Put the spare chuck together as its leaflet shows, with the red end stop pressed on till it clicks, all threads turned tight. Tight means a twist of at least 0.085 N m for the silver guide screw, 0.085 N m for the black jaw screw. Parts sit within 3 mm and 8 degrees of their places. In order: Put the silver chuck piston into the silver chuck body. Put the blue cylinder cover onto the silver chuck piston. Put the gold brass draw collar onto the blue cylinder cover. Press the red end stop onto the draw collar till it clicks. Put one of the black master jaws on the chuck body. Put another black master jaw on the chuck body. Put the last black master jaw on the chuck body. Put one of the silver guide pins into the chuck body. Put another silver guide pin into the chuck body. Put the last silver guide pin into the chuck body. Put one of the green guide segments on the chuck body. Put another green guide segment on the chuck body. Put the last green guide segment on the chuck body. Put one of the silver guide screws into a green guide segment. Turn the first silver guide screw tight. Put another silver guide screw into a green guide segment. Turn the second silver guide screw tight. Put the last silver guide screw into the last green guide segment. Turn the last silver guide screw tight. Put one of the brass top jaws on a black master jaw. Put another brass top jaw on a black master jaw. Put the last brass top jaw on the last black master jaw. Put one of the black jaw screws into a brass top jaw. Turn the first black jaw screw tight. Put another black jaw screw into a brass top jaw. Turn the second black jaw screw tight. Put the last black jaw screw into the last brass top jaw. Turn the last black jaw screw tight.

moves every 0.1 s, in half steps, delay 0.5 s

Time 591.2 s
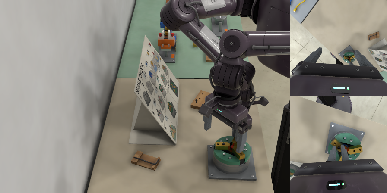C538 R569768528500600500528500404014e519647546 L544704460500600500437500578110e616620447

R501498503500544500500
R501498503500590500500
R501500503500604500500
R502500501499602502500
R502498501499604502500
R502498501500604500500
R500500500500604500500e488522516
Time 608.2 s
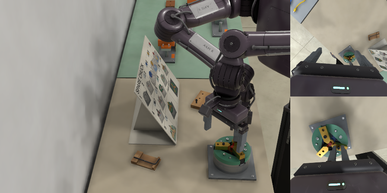C538 R569768528500600500508500600015e513660555 L544704460500600500437500578110e616620447

R502500501500402500500
R501498503500402500500e516470482
R501498503500402500500
R502498501500402500500e500492500
R502498501500402500500e498504503
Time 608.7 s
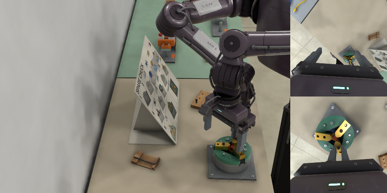C538 R569768528500600500430500571015e515655551 L544704460500600500437500578110e616620447

R501500503500402500500e497508505
R501500503500408500485
R502498501500442500500
R502498501500478500500
hold
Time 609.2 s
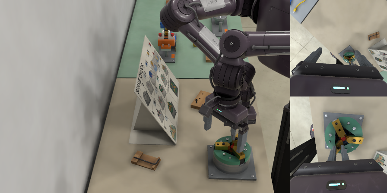C538 R570768528500600500403500475015e518649547 L544704460500600500437500578110e616620447

hold
hold
hold
hold
R502500501500544500500
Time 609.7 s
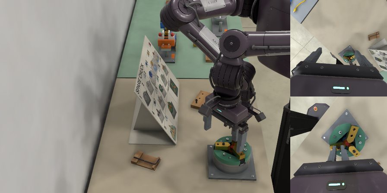C538 R569768528500600500431500428008e519648546 L544704460500600500437500578110e616620447

R502500501500590500500
R502500501498604499500
R501500503500604500500
R502500501500604500500e488528516
R502500501499604502500
R502500501499604502500
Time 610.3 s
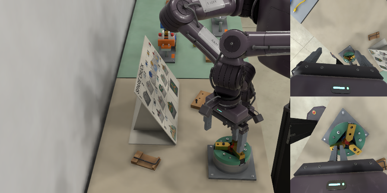C538 R569768528500600500416500446008e518649547 L544704460500600500437500578110e616620447

R501500503500606500500
R501500503500606500500e492522516
R501500503500604500500
R499500502500606500500
R499502502500606500500
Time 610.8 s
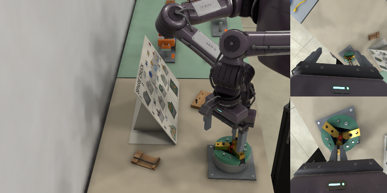C538 R569768528500600500409500542008e514657553 L544704460500600500437500578110e616620447

R501502503500606500500e496522514
R501502503500606500500
R503502502500604500500
R503500502500600500500
R503500502500576500500
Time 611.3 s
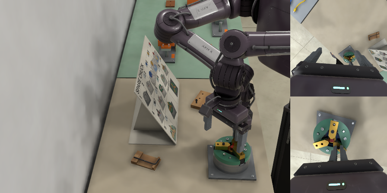C538 R569768528500600499488501599009e512665558 L544704460500600500437500578110e616620447

R502500501501548498500
R502500501500524500500
hold
hold
R502500501500500500500
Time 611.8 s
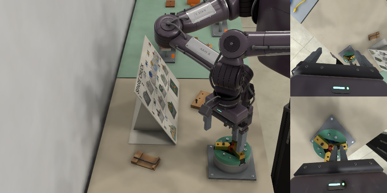C538 R569768528500600500577501563009e511673562 L544704460500600500437500578110e616620447

hold
R502500501500500500510
R502500501500500500507
hold
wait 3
R503496502
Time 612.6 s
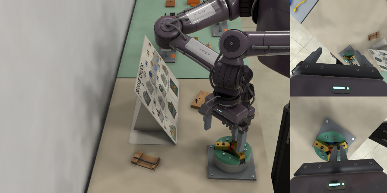C538 R569768528500600500584500555009e511674563 L544704460500600500437500578110e616620447

R503490502
R500482504500498500500e497476498
R495476508500494500500e492454497
R486476517500484500509e490456512
R474482533500470500500e481464540
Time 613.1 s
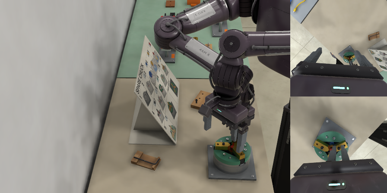C538 R569768528500600500584500555016e511674563 L544704460500600500437500578110e616620447

R462494549500456500500
R451504561500444500500
R445510567500438500500
R444512569500436500500e490498624
R444512569500434500500e503512640
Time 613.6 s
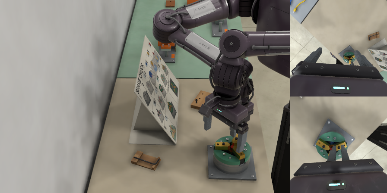C538 R567763531500600500578500562016e508664566 L544704460500600500437500578110e616620447

R446514570500434500500e518520649
R450514570499434502500e534514640
R458512573499434502500e546504624
R469512578499434502500e557498619
R482512581501436503500e565498613
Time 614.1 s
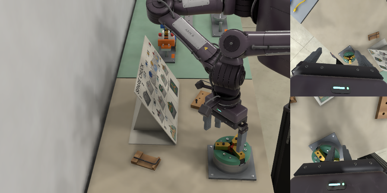C538 R553765548500600500533500594025e506663598 L544704460500600500437500578110e616620447

R491512585502436501500
R495512589502434501500
R498514589500434500500
R500512590500434500500
R500514585499436502500
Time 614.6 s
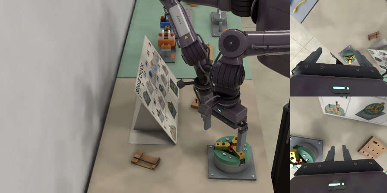C538 R541769567500600499477501597025e516664628 L544704461500600500437500578110e616620447

R500516578499440502500
R500520567500448500500
R499524549500462500500
R501522529500476500500
R501516513
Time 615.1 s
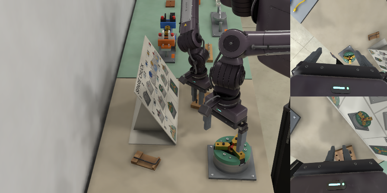C538 R540773594500600500421500561025e546657655 L544704461500600500437500578110e616620447

R502510504e485502493
Re485500493
hold
hold
hold
